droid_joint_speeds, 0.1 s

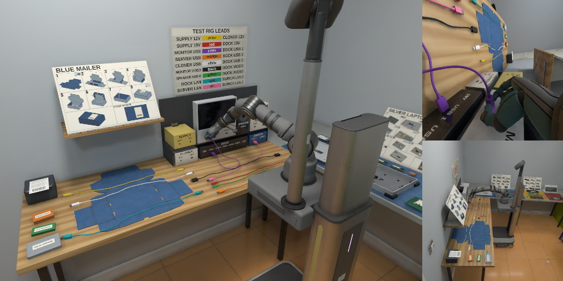R joints -26 61 -46 74 -81 -66 25, 648 100 127, 57 4 -82, -7 100 0, 4, tips 17 27 90, 15 51 91, 5 38 52. Torso joints 578. Base. Camera -619 847 753, 79 -47 -40, -52 -86 -1

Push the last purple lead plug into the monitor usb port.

[-0.02, -0.03, 0.00, 0.07, 0.00, 0.00, -0.03, 0.94, 0.003, -0.041, 0.011, -0.006, 0.034, 0.010, 0.000, 0.000, 0.000, 0.000, 0.000, 0.000, 0.00]
